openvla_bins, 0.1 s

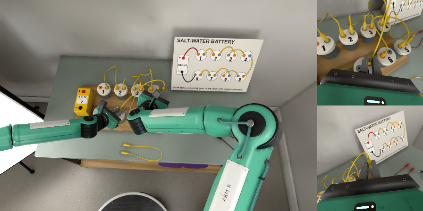R 17 -62 872, 40 -56 73, 89 42 -16, 11. L -183 25 1017, 47 -30 83, 78 59 -23, 11. Base. Camera 1062, 1 -38 -93

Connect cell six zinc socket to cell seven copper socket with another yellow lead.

128 128 128 128 128 128 0 128 128 128 128 128 128 48 128 128 128
